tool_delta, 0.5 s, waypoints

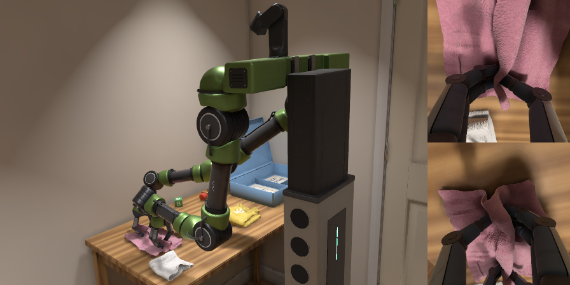R -342 765 1520, 1 100 1, 77 -2 63, 17, tips 0 -17 145, 12 17 147, -12 17 147. L -254 767 1414, -6 100 4, 77 2 64, 0, tips 0 6 139, 12 -8 143, -12 -7 143. Base. Camera 782, -1 24 97, 100 5 0

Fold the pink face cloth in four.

R500500502500500500483t500513495i500488496m500488496 L500500500500500500502t500504504i500498502m500498502 B500500500
